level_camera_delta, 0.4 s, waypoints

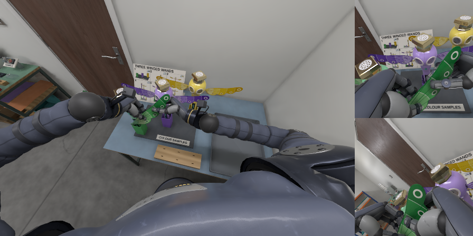R -91 391 298, -98 12 -15, -15 0 99, 0, tips 21 42 124, 24 55 127, 6 51 125, -10 42 58, -22 40 53. L -141 412 278, 41 91 -4, 14 -11 -98, 4, tips 15 -37 125, 21 -56 126, 4 -57 125, -12 -57 122, -27 -58 110. Base. Head -16 57. Camera 809, 0 84 54, 100 0 0

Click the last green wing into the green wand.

R500500500t497505499i499495498m500498499r500500500l500500500 L501504499500500500496t501483494i499510497m500505498r500507500l500507499 B500500500
